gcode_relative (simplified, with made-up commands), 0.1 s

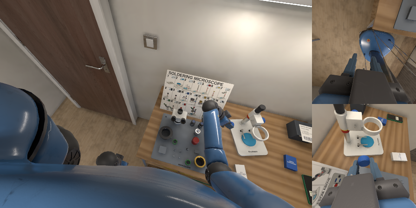R 541 -293 162, 10 -71 -69, -90 -36 23, 34. L 137 223 148, 5 0 -100, 0 -100 0, 42. Base. Camera 95 20 941, 49 15 -86, 30 -95 0

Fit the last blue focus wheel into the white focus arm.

T1 G91 G1 X9.1 Y-11.3 Z4.4 A-3.8 B-1.2 C0.2 S26.1
